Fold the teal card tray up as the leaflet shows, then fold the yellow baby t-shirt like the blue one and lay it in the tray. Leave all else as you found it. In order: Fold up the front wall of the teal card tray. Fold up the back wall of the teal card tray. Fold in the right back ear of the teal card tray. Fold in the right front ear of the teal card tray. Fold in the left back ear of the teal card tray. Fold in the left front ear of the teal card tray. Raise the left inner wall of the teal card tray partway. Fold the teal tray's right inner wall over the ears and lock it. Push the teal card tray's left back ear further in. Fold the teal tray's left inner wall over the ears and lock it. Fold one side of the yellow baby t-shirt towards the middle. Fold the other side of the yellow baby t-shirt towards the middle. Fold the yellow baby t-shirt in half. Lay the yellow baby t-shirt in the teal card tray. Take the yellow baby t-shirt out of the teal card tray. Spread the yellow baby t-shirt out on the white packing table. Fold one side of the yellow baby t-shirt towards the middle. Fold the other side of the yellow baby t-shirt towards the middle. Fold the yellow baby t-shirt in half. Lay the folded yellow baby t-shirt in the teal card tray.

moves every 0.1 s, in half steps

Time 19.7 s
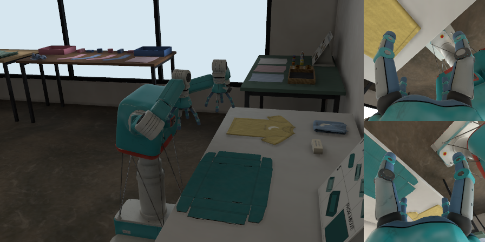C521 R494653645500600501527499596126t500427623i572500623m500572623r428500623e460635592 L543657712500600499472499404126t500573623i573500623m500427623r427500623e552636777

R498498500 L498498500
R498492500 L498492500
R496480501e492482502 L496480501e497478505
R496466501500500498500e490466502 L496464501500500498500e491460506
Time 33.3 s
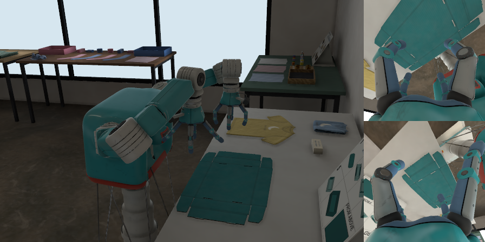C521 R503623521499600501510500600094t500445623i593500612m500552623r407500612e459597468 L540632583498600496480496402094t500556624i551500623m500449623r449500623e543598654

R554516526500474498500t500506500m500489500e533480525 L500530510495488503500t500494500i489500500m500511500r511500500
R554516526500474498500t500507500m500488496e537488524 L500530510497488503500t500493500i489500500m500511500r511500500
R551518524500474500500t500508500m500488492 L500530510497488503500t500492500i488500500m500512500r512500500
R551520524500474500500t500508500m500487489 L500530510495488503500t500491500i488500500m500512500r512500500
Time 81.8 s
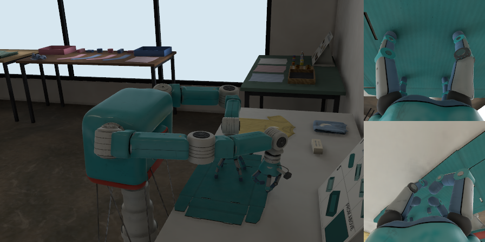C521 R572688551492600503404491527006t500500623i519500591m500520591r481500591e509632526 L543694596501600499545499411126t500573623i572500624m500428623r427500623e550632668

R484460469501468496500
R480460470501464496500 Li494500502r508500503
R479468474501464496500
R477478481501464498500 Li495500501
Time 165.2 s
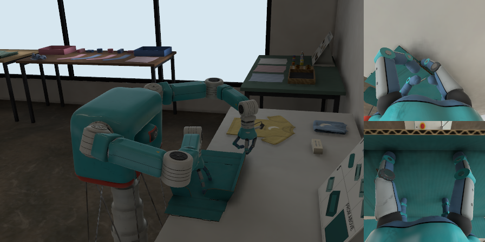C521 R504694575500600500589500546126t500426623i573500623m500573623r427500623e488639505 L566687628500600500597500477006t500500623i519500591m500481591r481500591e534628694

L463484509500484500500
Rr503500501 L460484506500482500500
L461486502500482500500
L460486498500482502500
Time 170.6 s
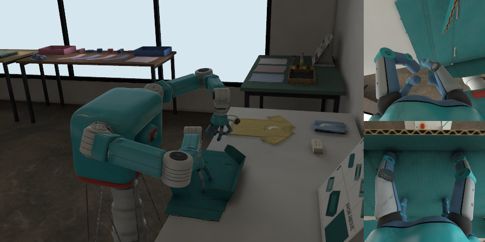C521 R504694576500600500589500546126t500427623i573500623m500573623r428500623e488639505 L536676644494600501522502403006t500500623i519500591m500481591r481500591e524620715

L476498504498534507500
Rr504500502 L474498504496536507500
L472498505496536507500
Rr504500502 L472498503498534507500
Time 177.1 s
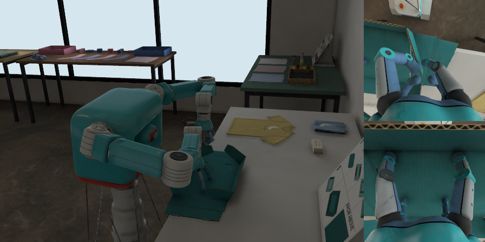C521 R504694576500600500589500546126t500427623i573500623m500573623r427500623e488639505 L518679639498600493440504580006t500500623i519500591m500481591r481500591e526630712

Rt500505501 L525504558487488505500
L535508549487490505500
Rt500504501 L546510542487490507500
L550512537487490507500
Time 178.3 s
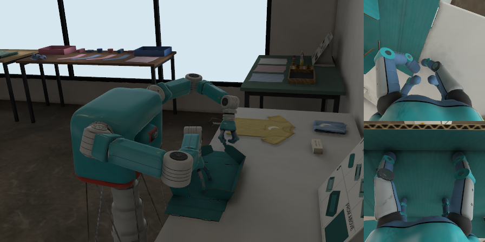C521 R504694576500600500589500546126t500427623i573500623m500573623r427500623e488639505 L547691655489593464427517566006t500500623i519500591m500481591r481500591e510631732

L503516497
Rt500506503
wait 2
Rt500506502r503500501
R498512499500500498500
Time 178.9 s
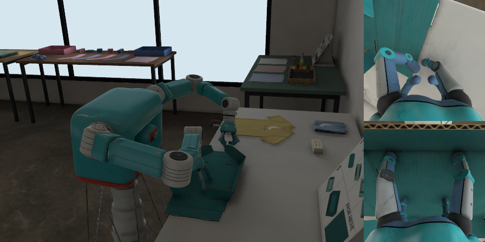C521 R504694576500600500589500546126t500427624i573500623m500573623r427500623e488639505 L547693655489593464427517566006t500500623i519500591m500481591r481500591e510632731

R498508499499500494500
R498506499498500492500
R496504499498500490500t500505502m500497502
R496504499495500487500i496500501r502500501
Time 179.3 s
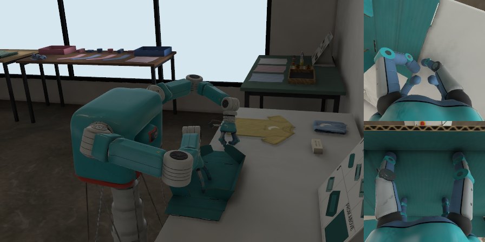C521 R504693576503600499589498546126t500428624i573500623m500572623r428500623e488638505 L547693655489593464427517566006t500500623i519500591m500481591r481500591e510632731

R496506501495500487500
R496506501497500486500m500498501r500500501
R496506499497500486500t500504501r499500500
R496506499497500486500m500498500
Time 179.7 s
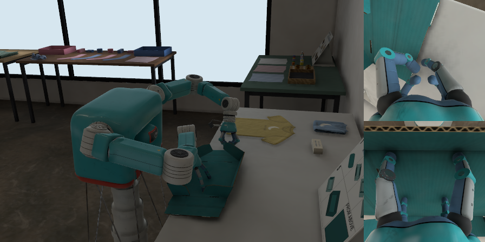C521 R504693576511599496588492546126t500427624i572500623m500572624r428500624e489637506 L547693655489593464427517566006t500500623i519500591m500481591r481500591e510632731

R496506499497500486500m500499500
R496506499497500486500r499500499
R498506500497500488500m500499500
hold
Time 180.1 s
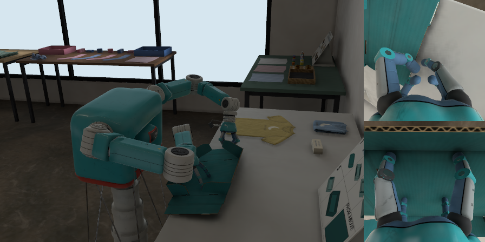C521 R503692576518598494588487546126t500427623i572500623m500572624r428500623e490636507 L547693655489593464427517566006t500500623i519500591m500481591r481500591e510632731

Rr499500500
R500508498t500504502i497500502m500499500r499500500
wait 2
R498506499i497500501m500499500
Rt500503501m500500501
Rm500501500
hold
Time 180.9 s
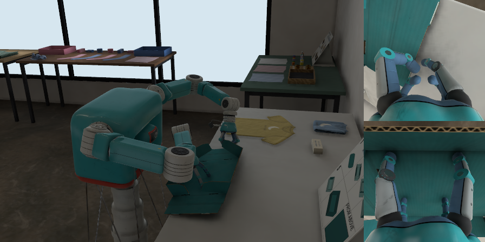C521 R503692576519598494587486546126t500428623i572500624m500572623r427500623e490636507 L547693655489593464427517566006t500500623i519500591m500481591r481500591e510632731

hold
L497500495
Rt500502501 L493500487
L491498482
L491498482
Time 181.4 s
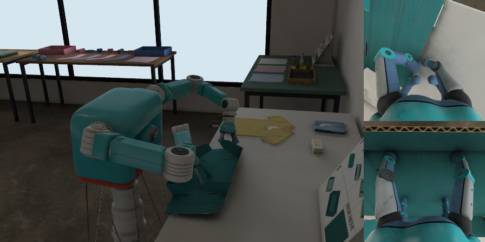C521 R503692576519598494587486546126t500427623i572500623m500572623r427500623e490636507 L546693653489593464427517566006t500500623i519500591m500481591r481500591e511633730

L492498484
L492498485
Rt500502500i498500500 L496498491
hold
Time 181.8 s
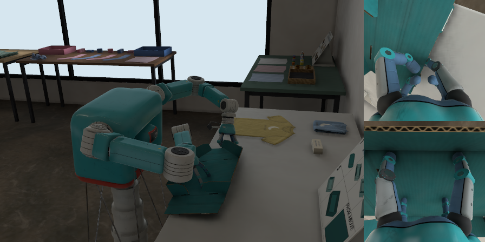C521 R503692576519598494587486547126t500427623i572500623m500572623r427500623e490636507 L545693650489593465427517566006t500500623i519500591m500481591r481500591e512634729

Lt500499500
R500506498t500502501
R500508498i498500501
R501512498500500502500 Lt500499500
R503518497501500506500
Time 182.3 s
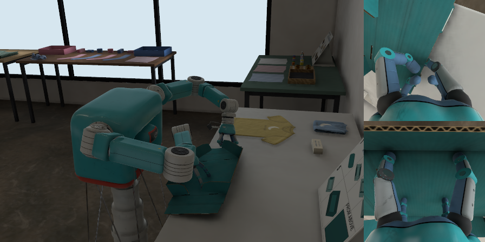C521 R503692576518598494588487547126t500427623i573500623m500572623r427500623e490636507 L545693650489593464427517566006t500500623i519500591m500481591r481500591e512634729

R503520497502500508500m500501499
R503522497502502510500r501500500 L500498498
R503522497502502510500i498500502
R503522497502500510500t500503502m500501500
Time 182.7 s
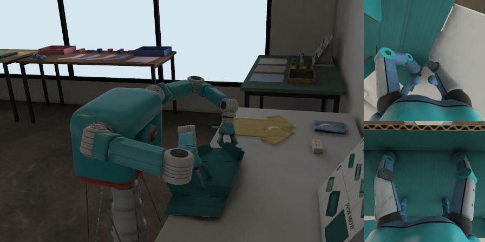C521 R504693576509600497589494546126t500426623i573500623m500573623r427500623e489637506 L545693650489593464427517566006t500500623i519500591m500481591r481500591e512634729

R503520497502500508500t500504502
R501522498502502508500
R501522498501502506500i497500501
R501520498500500502500
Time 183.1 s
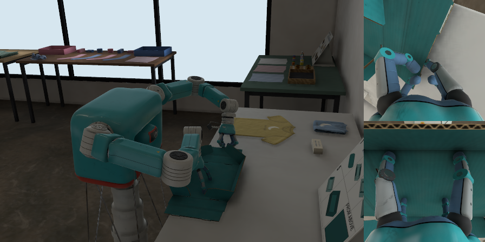C521 R504694576500600500589500546126t500426623i574500623m500573623r427500623e488639505 L545693650489593464427517566006t500500623i519500591m500481591r481500591e512634729

R500520498500500500500
hold
Ri497500501r502500501
R500522498
Ri496500501m500500501
hold
Rm500499501r503500502
Rt500505501
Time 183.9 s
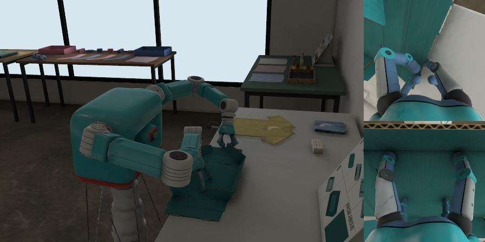C521 R504694576500600500589500546126t500426623i573500623m500574623r427500623e488639505 L545693650489593464427517566006t500500623i519500591m500481591r481500591e512634729

L500496498
Ri496500502r503500501 L495492497
Rt500505502 L493484496
L492476494
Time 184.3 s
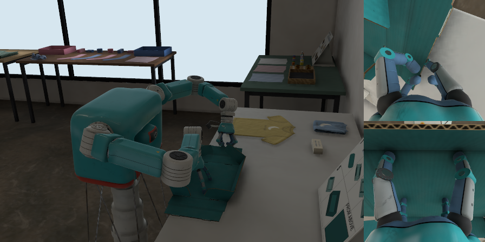C521 R504694576500600500589500546126t500426622i573500623m500573623r427500623e488639505 L544691649489593464427517566005t500499623i519500591m500481591r481500591e512633729

Rt500506503m500498500 L496468491504500499500t500501499
L497464488508500498500
Rr504500502 L496460484508500498500t500501500
L493458481510500498500
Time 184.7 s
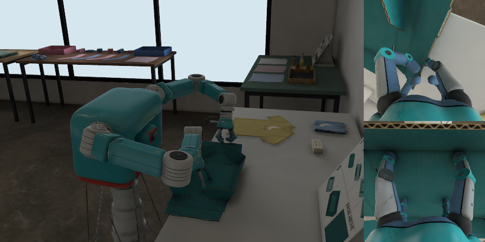C521 R504694576500600500589500546126t500426623i573500623m500573623r426500623e488639505 L542684647490595469427514567007t500501623i519500591m500481591r481500591e514631728

Rt500507502 L492454477514500497500t500499500
L493454471515500494500e529480468
L491456465513500495500
L488460460514500497500
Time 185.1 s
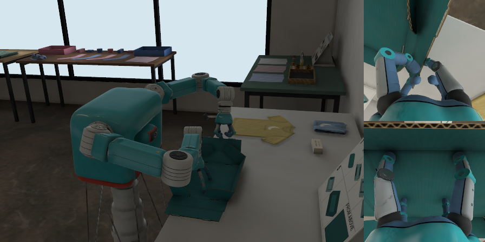C521 R504694576500600500589500546126t500427623i573500623m500573623r427500623e488639505 L540675640494597479427510568007t500501624i519500591m500481591r481500591e520627721

Ri495500502r505500501 L487464458514500497500t500498499
Rm500497501 L489468455514500497500
Rt500507503r505500502 L486472452514500497500t500497499
L486478452511500495500
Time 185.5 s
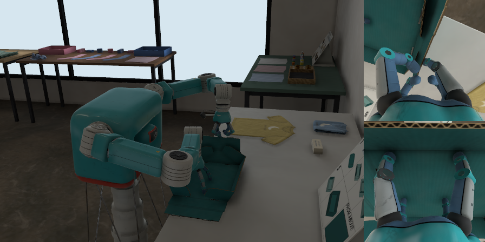C521 R504694576500600500589500546126t500427623i573500623m500573622r426500622e488639505 L537669631497599489427505569007t500501624i519500591m500481591r481500591e528625709

Rm500497502 L487484456509500496500
L490490461506500499500
L492494469504500499500
Rr506500503 L496496483502500500500
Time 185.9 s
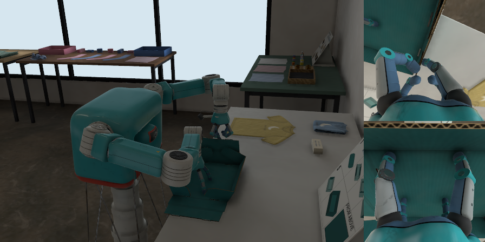C521 R504694576500600500589500546126t500427623i573500623m500573623r427500623e488639505 L535667623498600493427504569006t500500624i519500591m500481591r481500591e532624699

Rr506500502 L498498492
hold
Ri495500503
Rm500496501 Lt500498498
Ri494500502 L500498492502500500500
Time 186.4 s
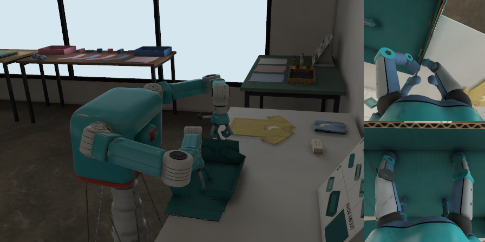C521 R504694576500600500589500546126t500427623i573500624m500573623r427500623e488639505 L535667623498600493427504569006t500500623i519500591m500481591r481500591e533624698

L499500486504502499500
Rm500496502 L506502507502504500500t500498499
Rr506500503 L513502534498504500500
L517504549496504501500t500499500
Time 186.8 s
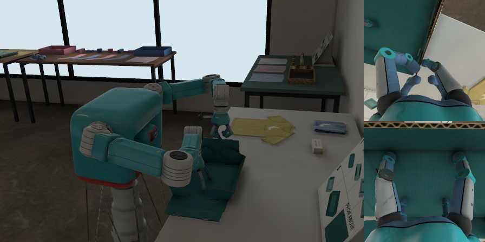C521 R504694576500600500589500546126t500427623i573500623m500573623r427500623e488639505 L536667625498600494429503570004t500499622i519500591m500481591r481500591e532624700

L517508549496506501500
L517514549498506500500
L516518546498504500500
Rr507500503 L513516536498504500500t500501501
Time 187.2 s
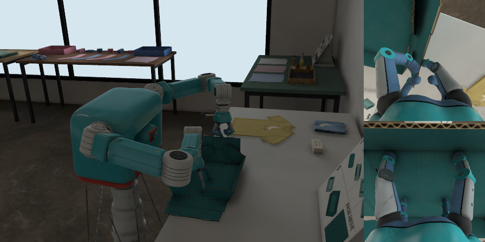C521 R504694576500600500589500546126t500427623i573500623m500573623r427500623e488639505 L539670634498600492431504573004t500498622i519500591m500481591r481500591e527625710

Rr507500502 L508512525
L505506513
Rm500495502
hold
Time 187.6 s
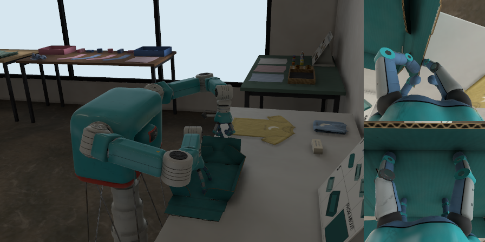C521 R504694576500600500589500546126t500427623i573500623m500573623r427500623e488639505 L540672639498600491432505574006t500500624i519500591m500481591r481500591e525626714

hold
R501508498 L503494505500502500500
R501492498i493500503 L505488511502504500500t500500499
R503468497t500507502 L503478514504506499500e497480503
R501444498500502500500i497500501m500497501r503500501 L498468507506510499500
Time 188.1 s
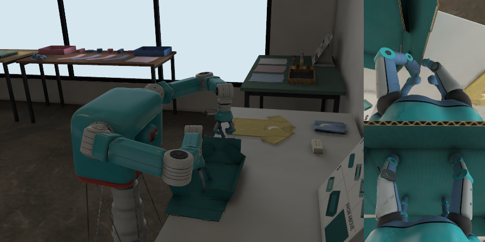C521 R505691575500600500589500546123t500433625i568500625m500569625r432500625e489637505 L541670641498600493434504575006t500500623i519500591m500481591r481500591e524624715

R501432496t500496499i503500499m500502499r496500499 L486466495505510497500
R500432494500504500500t500494498i505500498m500504498r495500498 L477472483505510497500t500500501
R500436485500506498500t500494498i505500498r495500498 L473478476506510499500
R498440476500508498500m500502499 L472482472506508499500
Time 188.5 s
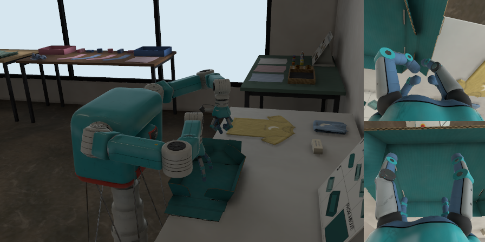C521 R505679574500600500590500544126t500429624i570500624m500571624r429500624e488629503 L538665639499600497440502580006t500500623i519500591m500481591r481500591e527621711

R497450462500508500500 L472488470506508499500
R498460451500510500500 L470492470504508499500
R498470443498510500500 L470496470502506500500
R497476439498508500500 L472500470500504500500
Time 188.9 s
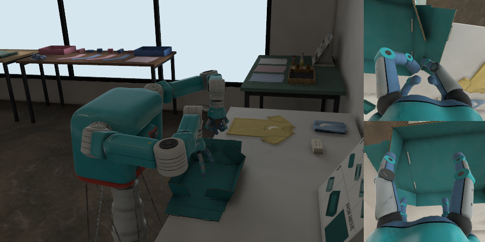C521 R505668563500600500593500537126t500427623i572500623m500572623r428500623e483623495 L532663632500600500445500583006t500500624i519500591m500481591r481500591e530620703

R497480437500508500500 L471500468500504500500
R494486435500508500500 L471500468500506500500
R494492435502508500500 L471502468500506500500
R496496435504510499500 L473504468498504500500
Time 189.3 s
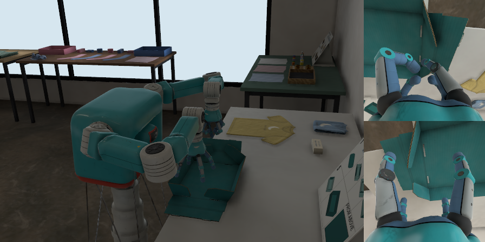C521 R504666551500600500595500532126t500427623i572500623m500572623r428500623e474622484 L527663626500600500448500585006t500500624i519500591m500481591r481500591e533621696

R496500435508510498500 L473504468498504500500
R496504435508508498500 L474506469500504500500
R494508435508508498500 L476508469500506498500
R495510437508510498500 L476510469
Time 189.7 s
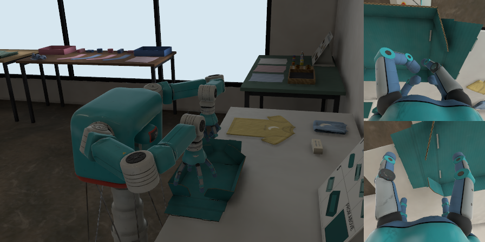C521 R504667535502600506597496525126t500427623i572500623m500572623r428500623e461624473 L521665618500600500451500587006t500500624i519500591m500481591r481500591e536622688

R495514437508510498500 L476512469500504500500
R495518439508508498500 L476514471500504500500
R496516451508506498500 L482512476500504500500e505504470
R496512466504504499500e466502486 L487508483e503500479
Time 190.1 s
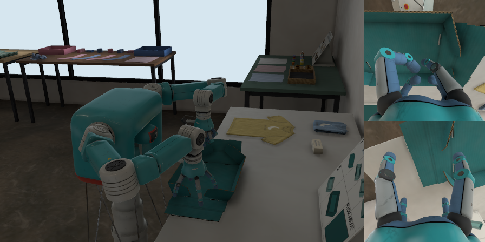C521 R503670523504599512598494518126t500427623i572500623m500572623r428500623e449626466 L516668611500600500454500589006t500500624i519500591m500481591r481500591e537624680

R498506484502502500500 L492502492
hold
R498500500
hold
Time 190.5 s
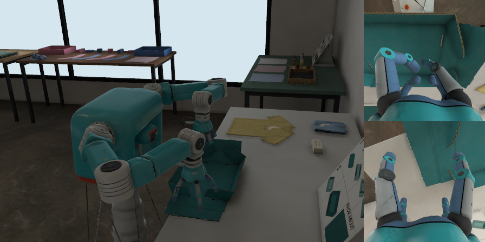C521 R503672521504599513598494518126t500427623i572500623m500572623r428500623e447625466 L515669610500600500454500589006t500500624i519500591m500481591r481500591e537624679

Rt500501500
Rt500514505i493500503m500494503r506500503
Rt500541509i477500508m500475508r525500508
Rt500566502i459500508m500462508r538500509
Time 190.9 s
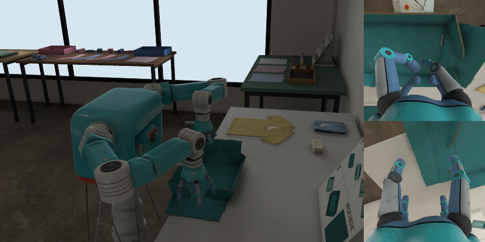C521 R503671521504599513598493518093t500453631i561500628m500560628r440500628e447625466 L515669610500600500454500589006t500500624i519500591m500481591r481500591e537624679

Rt500579483i458500505m500455505r546500505
Rt500555480i464500500m500469501r532500501
Rt500528485r518500499
Ri493500499m500492499r509500499
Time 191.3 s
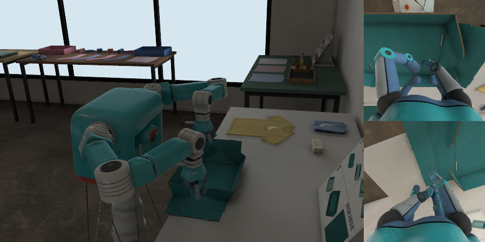C521 R503671521504599513598493518000t500519615i521500631m500525631r477500631e447625466 L515669610500600500454500589006t500500624i519500591m500481591r481500591e537624679

Rt500502499i496500498m500491497r508500497
Rt500493504i495500488m500489487r510500487
Rt500486507i496500473m500491472r507500472
Rt500484508i502500465m500498464r497500465
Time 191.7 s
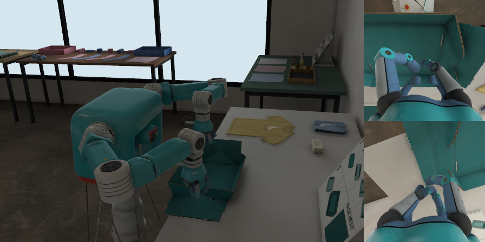C521 R503671521504599513598493518000t500515616i512500612m500522619r490500612e447625466 L515669610500600500454500589006t500500624i519500591m500481591r481500591e537624679

Rt500484508i507500473m500495467r492500475
Rt500490505m500498479
Rt500496501m500503494r496500497
Ri502500498m500503498r497500497
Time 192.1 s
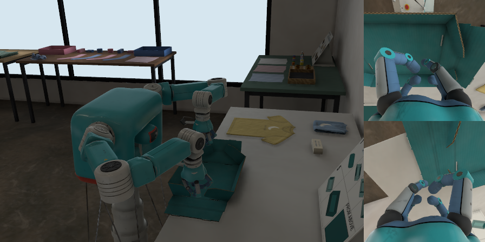C521 R503671521504599513598493518004t500501623i519500592m500518592r482500593e447625466 L515669610500600500454500589006t500500624i519500591m500481591r481500591e537624679

Ri501500499 Lt500501500
Lt500511503i503500509m500497509r497500509
Lt500535507i517500526m500483526r483500526
Lt500556504i539500532m500461532r461500532
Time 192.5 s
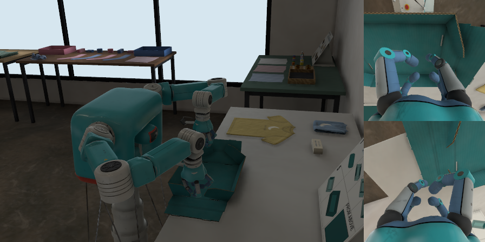C521 R503671521504599513598493518006t500500623i519500591m500520591r481500591e447625466 L515669610500600500454500589036t500522629i528500609m500472609r472500610e537624679

Lt500558496i547500521m500453521r453500521
Lt500540492i534500507m500466507r466500507
Lt500520494i520500499m500480499r480500499
hold
